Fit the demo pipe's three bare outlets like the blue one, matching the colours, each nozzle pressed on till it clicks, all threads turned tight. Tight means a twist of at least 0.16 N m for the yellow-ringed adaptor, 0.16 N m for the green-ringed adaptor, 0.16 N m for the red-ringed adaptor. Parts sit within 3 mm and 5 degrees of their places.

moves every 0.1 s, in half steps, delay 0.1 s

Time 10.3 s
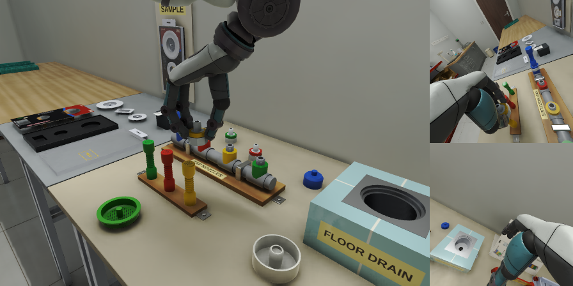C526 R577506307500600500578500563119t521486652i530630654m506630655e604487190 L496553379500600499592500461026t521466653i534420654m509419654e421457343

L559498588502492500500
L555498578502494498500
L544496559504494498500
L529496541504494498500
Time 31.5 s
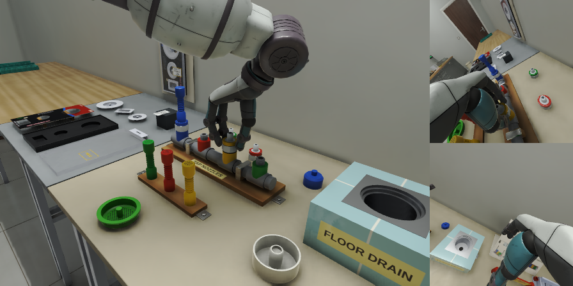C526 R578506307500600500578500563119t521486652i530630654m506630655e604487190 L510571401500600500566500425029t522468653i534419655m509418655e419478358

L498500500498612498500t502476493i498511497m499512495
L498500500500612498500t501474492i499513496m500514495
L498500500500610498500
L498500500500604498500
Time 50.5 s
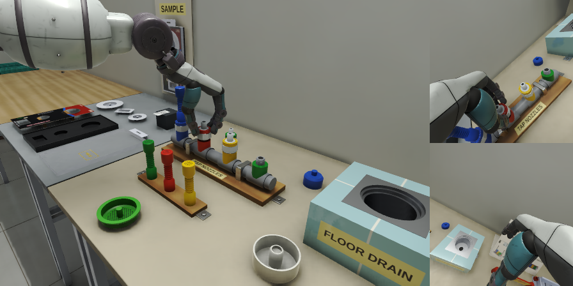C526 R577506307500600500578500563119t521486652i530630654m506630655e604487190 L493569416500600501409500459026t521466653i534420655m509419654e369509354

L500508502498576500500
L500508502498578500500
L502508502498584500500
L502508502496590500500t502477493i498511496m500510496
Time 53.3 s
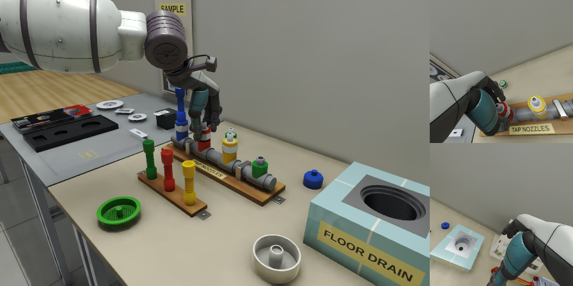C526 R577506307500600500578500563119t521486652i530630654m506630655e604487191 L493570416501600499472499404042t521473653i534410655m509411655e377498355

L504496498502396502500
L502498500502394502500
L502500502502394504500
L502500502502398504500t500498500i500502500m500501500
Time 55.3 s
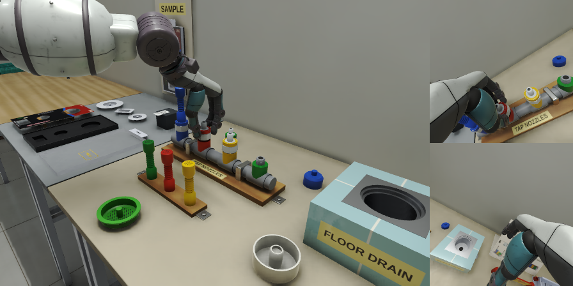C526 R577506307500600500578500563119t521486652i530630654m506630655e604487190 L493570417499600501421500439027t521466653i534419655m508419654e368512354

L500500500498576500500
L500500500498574500500
L502500500498574500500
L500500500498576500500
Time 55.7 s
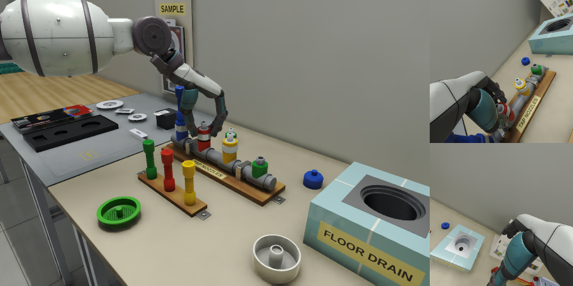C526 R577506307500600500578500563119t521486652i530630654m506630655e604487190 L493570417500600501401500486027t521466653i534419655m508419654e371513356

L502500500498582500500
L502500500498586500500
L502500498498578500500t501484496i498509498m500507498
L502500498500552500500t500497500i500501500m500501500
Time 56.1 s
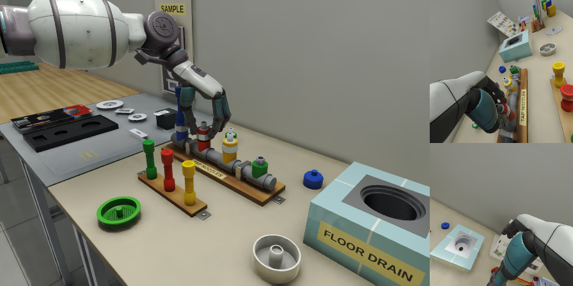C526 R577506307500600500578500563119t521486652i530630654m506630655e604487191 L493570417501600500406500535027t521466653i534419655m508419654e384508361

L502500498500526502500t500501500i500499500m500499500
hold
L500500500500502502500i500499500m500498500
Lt500499500i500498500
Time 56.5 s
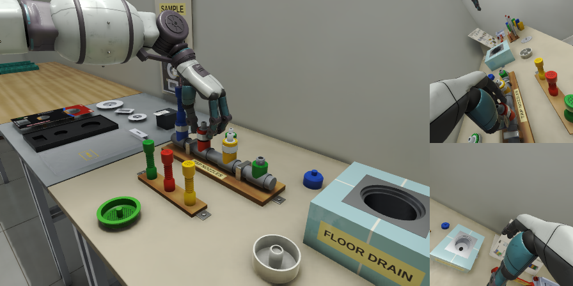C526 R577506307500600500578500563119t521486652i530630654m506630655e604487190 L493570417500600500414500551031t522470654i534418655m508418654e388507363

Lt500502500i500496500m500495500
Lt500505499i500493499m500493500
L500500498500490500500t500505499m501494500
L498500500500456502500t500503500i499497500
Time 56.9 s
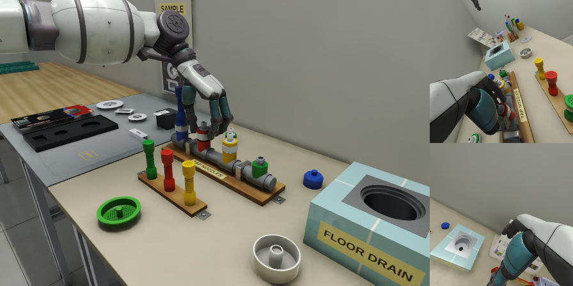C526 R578506307500600500578500563119t521486652i530630654m506630655e604487190 L493570417500600500411500546043t522474653i535411654m508411654e388507362

L498500500500424502500t500501500
L498498500502412500500t500499500
L498498498502416498500
L500500500502420498500
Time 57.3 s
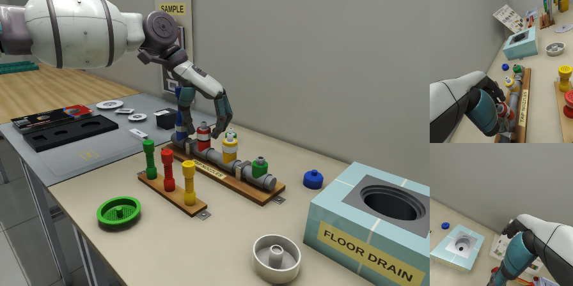C526 R577506307500600500578500563119t521486652i530630654m506630655e604487190 L493570417499600500400499497043t522474653i534411655m509411655e374510357

L502500500502424498500
L502500500502424498500
L500500500504426500500e480502489
L500500500504426500500
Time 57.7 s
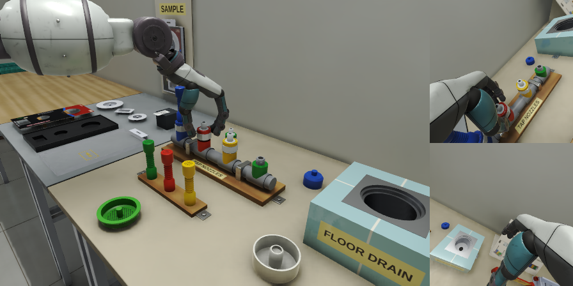C526 R577506307500600500578500563119t521486652i530630654m506630655e604487190 L493570417500600499414499448043t522474653i534411655m509411655e368512354

L500500500502426500500
L500498500502422500500e518474503
L500500500502416502500e534468511
L500502500502412502500
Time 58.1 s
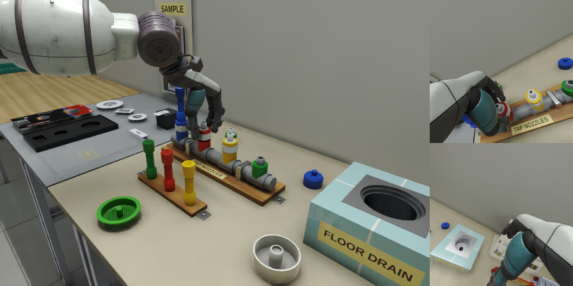C526 R577506307500600500578500563119t521486652i530630654m506630655e604487190 L493570416500600499453499412043t522474653i534411655m509411655e371507355

L502498500504406502500
L502498500504400502500
L502498500502396502500
L502500500502394502500
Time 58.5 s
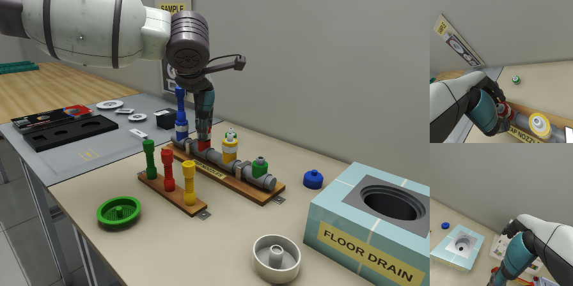C526 R577506307500600500578500563119t521486652i530630654m506630655e604487191 L493570416501600499526499403043t522474653i534411655m509411655e389490357

L502500500502394502500
L502500500502400502500t500499500i500503500m500502500
L502500500500428504500t500495500i500506500m500505500
L502500500500462504500t500492500i500509500m500508500
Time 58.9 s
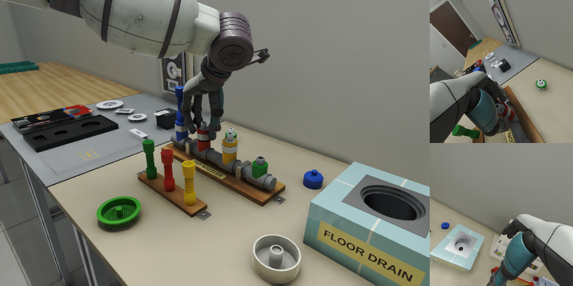C526 R578506307500600500578500563119t521486652i530630654m506630655e604487190 L493570416501600500573500432039t522472653i534414655m509413655e410481358

L500500500500492502500t500489500i500511500m500510500
L498500500500514502500t500489500i500505500m501500500
L498500500498554500500t500497499i500503499m500502499
L498502500498592500500t501487496i499507497m500506497
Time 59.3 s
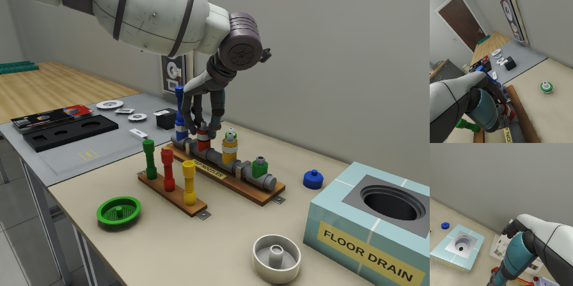C526 R578506307500600500578500563119t521486652i530630654m506630655e604487190 L494570416500600500560500420030t522467654i534419655m509416655e409481358

L496502500498614500500t502479493i498512496m499512495
L496500500500618498500t502476492i498513496m499512495
L498500500500612498500t501475492i498514496m499513496
L498500500500604498500t500475492
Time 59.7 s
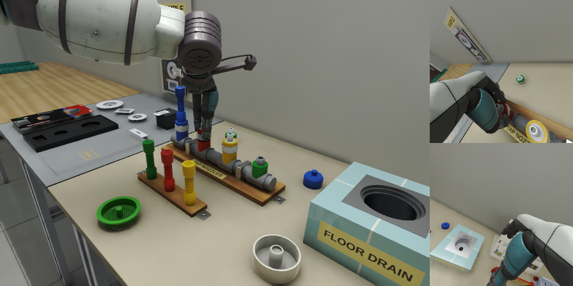C526 R577506307500600500578500563119t521486652i530630654m506630655e604487190 L493570416499600500495500400027t524466653i534420655m509418654e383494356

L498500500500594498500
L498500500498588498500e434580490
L498500500498582498500
L500500500498580498500
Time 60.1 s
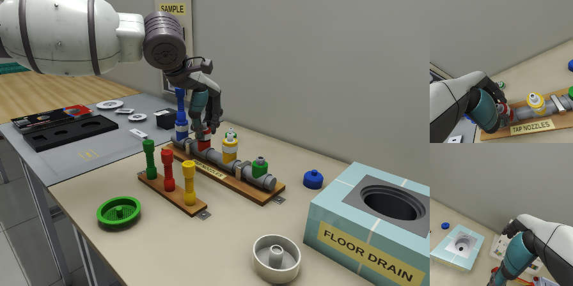C526 R577506307500600500578500563119t521486652i530630654m506630655e604487190 L493570416499600501439500421027t524466653i534420655m509418654e370509354

L500500500498578498500
L500500500498576498500t499475493
L500500500498576498500
L500500500496576500500
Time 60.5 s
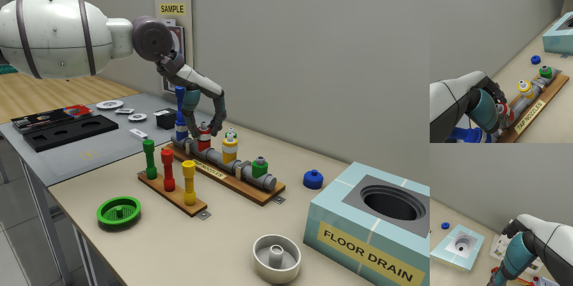C526 R577506307500600500578500563119t521486652i530630654m506630655e604487190 L493570417500600501407500463027t523466653i534420655m509418654e368514355

L500500500496576500500
L500500500498576500500
L500500500498580500500
L500500500498586500500
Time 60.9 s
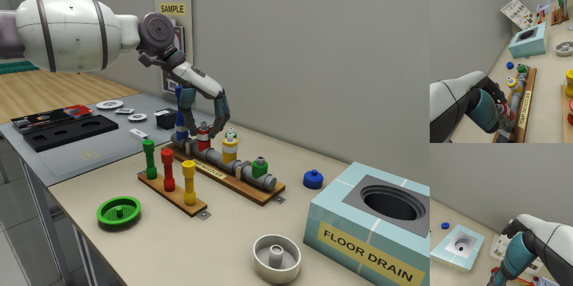C526 R577506307500600500578500563119t521486652i530630654m506630655e604487190 L493570417500600501402500522027t522466653i534420655m509418654e377510359

L502500500498576500500t500486496i499507498m500507497
L502500500498550500500t500499500i500501500m500501500
L502500500498524500500t500501500i500499500m500499500
hold
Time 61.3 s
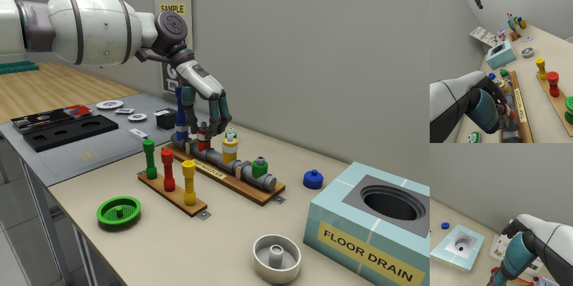C526 R577506307500600500578500563119t521486652i530630654m506630655e604487190 L493570417501600500414501550030t523469654i534420655m509418655e388507363

L500500500500502502500t499499500i500499500m500498500
Lt499500500i500498500
Lt499503500i500495500m500495500
Lt499505499i500492500m500494500
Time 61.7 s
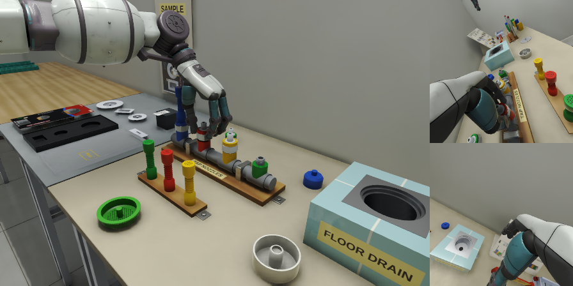C526 R577506307500600500578500563119t521486652i530630654m506630655e604487190 L493570417500600500414500551036t522471654i534416655m509414654e388507363

Lt499505499
Lt499502500
L498502502
Lt500499500
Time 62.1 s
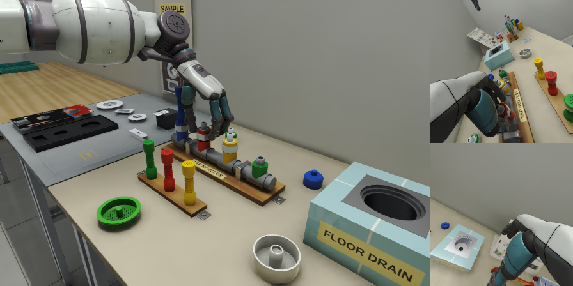C526 R577506307500600500578500563119t521486652i530630654m506630655e604487190 L493570417500600500414500551044t521475653i534411655m509410655e388507363

Lt500499500
hold
hold
L500500500500462500500
L498500500502426500500
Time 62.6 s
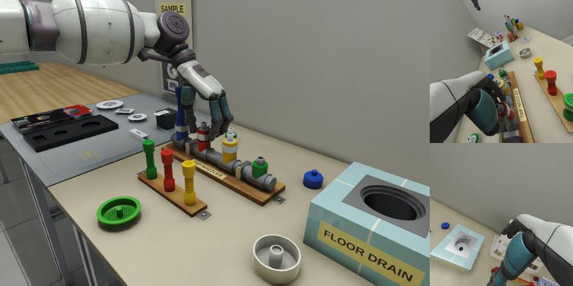C526 R578506307500600500578500563119t521486652i530630654m506630655e604487190 L493571417499600500410499544043t521474653i534411655m509410655e387507362

L496498498502410500500
L498496498502414498500
L502498498502418498500
L502500500502422498500
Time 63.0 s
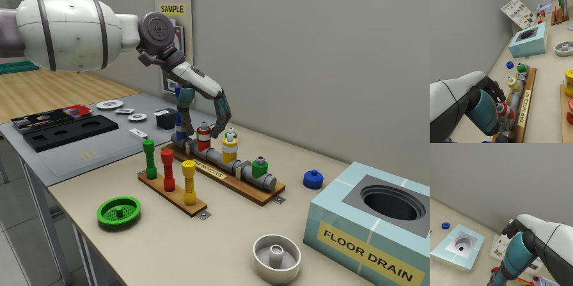C526 R577506307500600500578500563119t521486652i530630654m506630655e604487190 L492570417499600500401499486043t521474653i534411655m509410655e372512357

L502500500502426500500
L500500500502426500500e480504489
L500498500502424500500
L500498500502424500500
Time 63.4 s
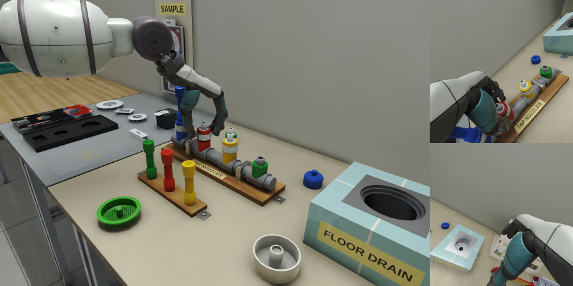C526 R577506307500600500578500563119t521486652i530630654m506630655e604487190 L493571417499600499420499440043t521474653i534411655m509410655e368512354

L502498500504422500500e516460499
L502500498504418500500
L502500500504414500500
L502498500502408500500
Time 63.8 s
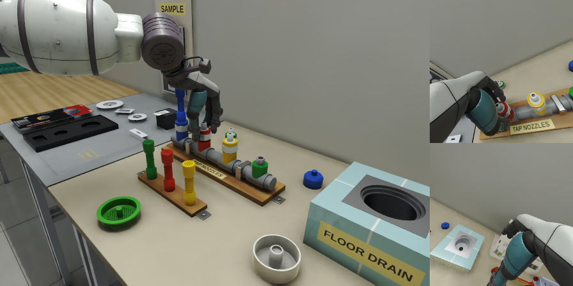C526 R577506307500600500578500563119t521486652i530630654m506630655e604487190 L493570417500600500464500407043t521474653i534411655m509410655e374502354

L502498500502402502500
L502498500502398502500
L502498500502396502500
L502500500502394502500
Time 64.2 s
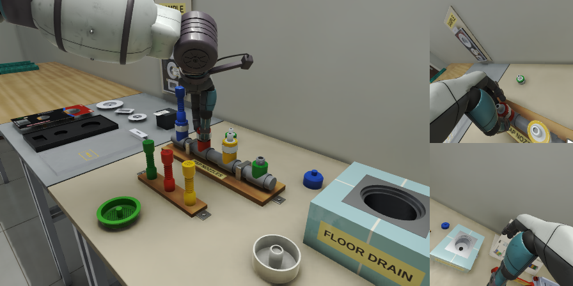C526 R577506307500600500578500563119t521486652i530630654m506630655e604487191 L493570417502600500540499408043t521474653i534411655m509410655e394484356

L502500500500394504500t500498500i499502500m500501500
L502500500500420504500t500495500i499505500m500505500
L502500498500456504500t500492500i500509500m500508500
L500500500500488502500t500490500i500511500m501510500
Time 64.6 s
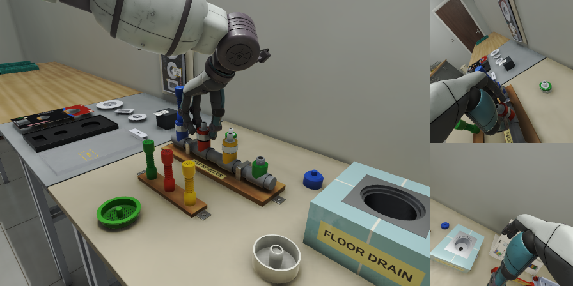C526 R578506307500600500578500563119t521486652i530630654m506630655e604487190 L494571416500600500577500436032t521469654i534417655m509416655e413478357

L498498500500508500500t500501500i500511500m501511500
L496500502500546500500t500497499i500503499m500501499
L498502500500586500500t501485496i499506497m499504497
L500502498498612500500t502473493i498508496m499506496
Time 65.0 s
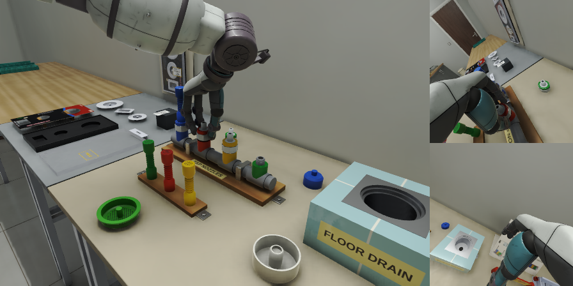C526 R578506307500600500578500563119t521486652i530630654m506630655e604487190 L493571417500600500555500417030t521470654i534420655m509420654e405480357

L498500498498618500500t502470491i498511496m499509496
L498500500500614498500t502472492i498513496m500510496
L498500502500608498500i498514496
L498500502498600498500e402594489
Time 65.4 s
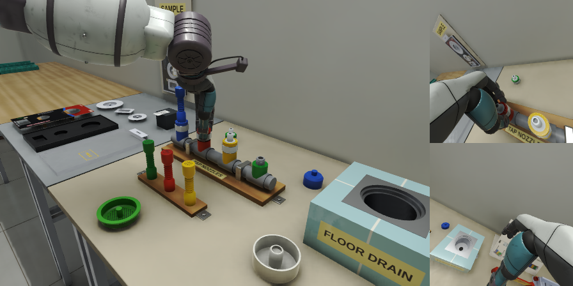C526 R577506307500600500578500563119t521486652i530630654m506630655e604487190 L493570416499600500481500402028t522468653i534419655m509420654e379496355

L498500502498590498500
L498500500498584498500
L500500500498580498500
L500500500498578498500
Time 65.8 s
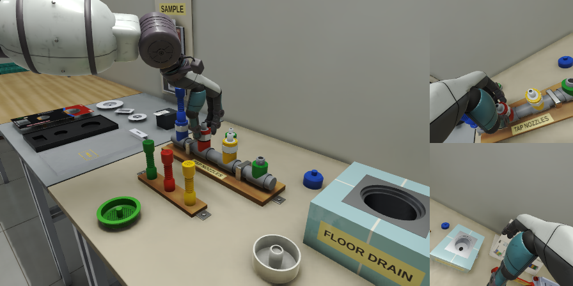C526 R577506307500600500578500563119t521486652i530630654m506630655e604487190 L493570417499600500430499429028t522467653i534419655m509419654e369509354

L500500500498578498500
L500500500498576498500
L500500500498576498500
L500500500498576500500
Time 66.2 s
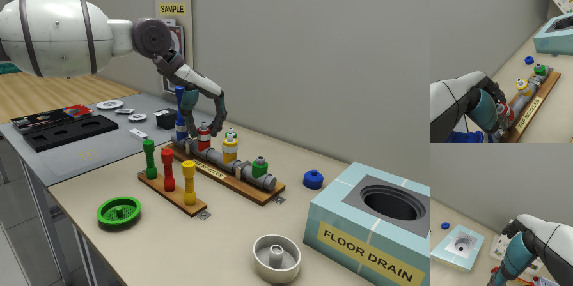C526 R577506307500600500578500563119t521486652i530630654m506630655e604487190 L493570417500600501402500480028t522467653i534419655m509419654e370513355

L500500500498576500500
L500500500498580500500
L500500500498586500500
L502500498498578500500t501484496i499509498m500507498
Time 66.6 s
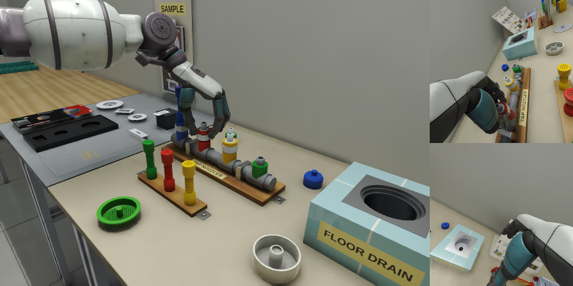C526 R577506307500600500578500563119t521486652i530630654m506630655e604487190 L493571417500600501404500528028t521467653i534419655m509419654e380509360

L502500498498552500500t500497500i500502500m500501500
L500500498500526502500t501500500i500499500m500499500
Lt501500500
L500500500500502502500i500499500m500499500
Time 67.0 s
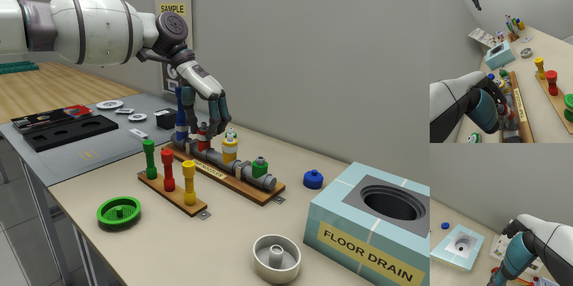C526 R577506307500600500578500563119t521486652i530630654m506630655e604487190 L493571417500600500414500551032t521470654i534418655m509418654e388507363

L500500500t500500499i500499500m500499500
Lt500503500i500495500m500496500
Lt500505500i500493500m500493500
L500500500500486500500t500504500
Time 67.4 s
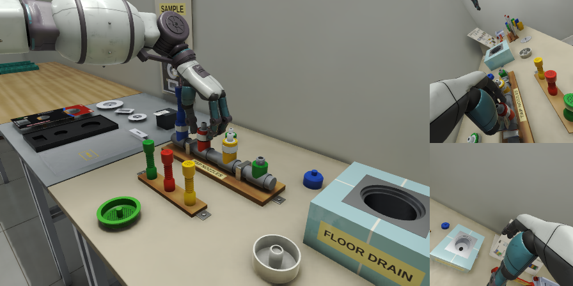C526 R577506307500600500578500563119t521486652i530630654m506630655e604487190 L493571417500600500414500551038t521472653i534413655m509414654e388507363

L498500500500452500500t500501500m500497500
L498500500502422500500
L498498498502412500500
L500498498502416498500
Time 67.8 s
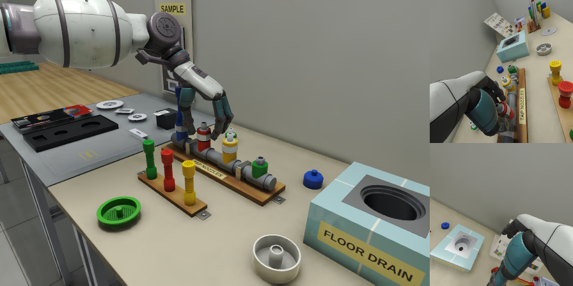C526 R577506307500600500578500563119t521486652i530630654m506630655e604487190 L493571417499600500401499510043t521474653i534410655m509411654e377510359

L500500500502420498500
L500500500502424500500
L502498500502426500500
L500498500502426500500
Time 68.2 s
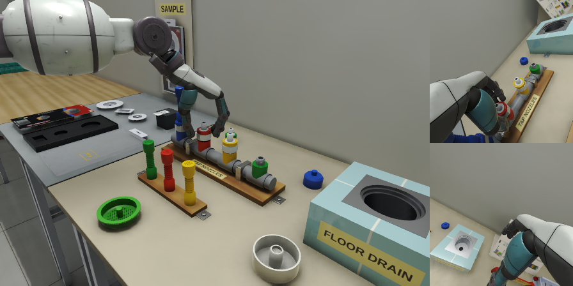C526 R577506307500600500578500563119t521486652i530630654m506630655e604487190 L493571417499600499409499459043t521473653i534410655m509411654e369511355

L500500500504426500500
L500500500504426500500e506480498
L502498500502422500500e516486505
L500502500502416500500
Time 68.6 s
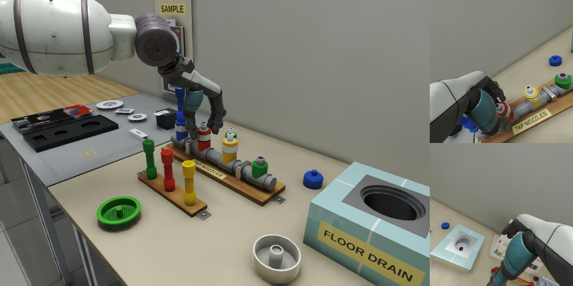C526 R577506307500600500578500563119t521486652i530630654m506630655e604487190 L493570416500600499441499419043t521473653i534410655m509411654e369508354

L502500502502410500500
L502498500504404502500e584406509
L502496500504400502500
L502500500502396502500
